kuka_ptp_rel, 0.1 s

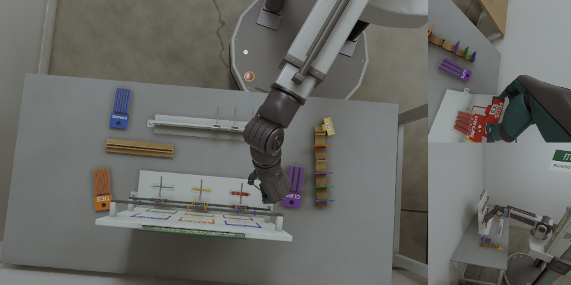R joints 10 85 32 32 -59 -102, 658 -29 966, 41 -24 -88, 33 94 -11, 28, tips 14 12 122, 15 78 123, 7 33 70, -8 29 64, -17 31 57. Torso joints 702. Base. Camera 689 -154 2066, -9 -3 -99, -35 94 0

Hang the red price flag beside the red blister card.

PTP_REL {A1 1.08, A2 0.13, A3 8.6, A4 2.49, A5 -2.38, A6 -5.15}
GRIP(12.8)
